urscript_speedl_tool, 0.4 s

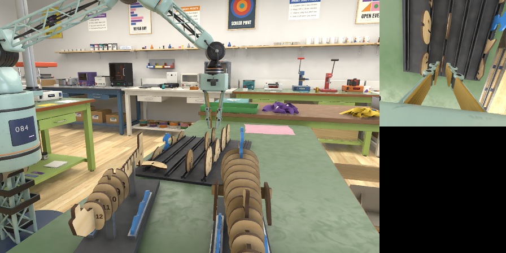R 116 259 1220, 0 100 0, -95 0 30, 22. Camera 363, 0 22 98, 100 0 0

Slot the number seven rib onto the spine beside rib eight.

speedl(in_tool([-0.001, 0.001, 0.026, -0.01, 0.00, 0.00]), a=5)
rq_move(255)
